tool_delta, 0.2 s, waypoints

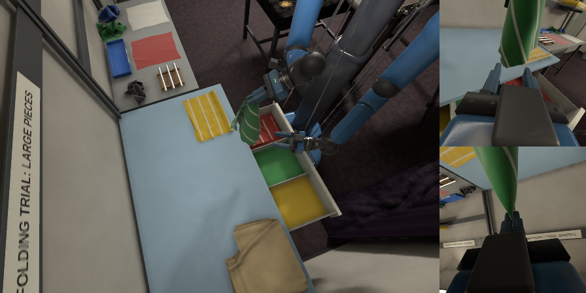R 90 625 461, -80 58 -14, 18 0 -98, 6. L 230 880 424, -95 17 26, 26 0 97, 48. Base. Camera 1826, -4 91 41, 100 4 0

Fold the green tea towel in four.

R501500500500500501494 L500500499500500500500 B500500500
